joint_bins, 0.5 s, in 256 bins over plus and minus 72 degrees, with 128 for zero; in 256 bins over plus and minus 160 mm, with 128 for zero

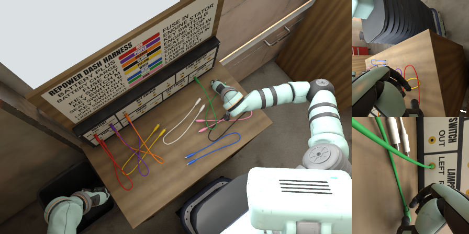R joints 48 60 -56 119 45 -104 74, 512 -283 5, 16 -58 -80, 97 26 1, 10, tips 15 23 91, 15 56 92, 6 36 62. L joints 58 103 -51 117 138 -70 -96, 445 343 144, 60 3 -80, 52 74 42, 10, tips 14 -23 90, 14 -56 91, 5 -36 63. Torso joints 208. Base. Camera 242 160 1075, 25 -18 -95, -60 -80 0

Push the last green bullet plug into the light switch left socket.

127 127 127 127 126 130 128 29 128 130 128 128 125 128 128 128 128 128 128 128 128 128 128 128 33 128 128 128 128 128 128 128 128 128 128 128 128 128
